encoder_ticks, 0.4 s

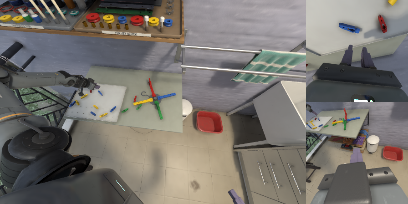R joints -15 113 -56 127 35 27 57, 310 -327 229, 49 76 -43, 84 -55 0, 0. L joints 40 99 -93 85 -12 0 88, 307 748 86, 42 22 -88, -12 97 19, 28. Torso joints 514. Base. Camera 209 40 807, 35 29 -89, 63 -77 0
1873,3336,1409,3496,2447,2361,2701,0,2505,3171,992,3015,1917,2053,3049,28,514,0,0,2048

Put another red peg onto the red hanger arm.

1873,3336,1409,3496,2447,2361,2702,0,2509,3145,941,2928,1898,2021,3484,28,514,0,0,2048
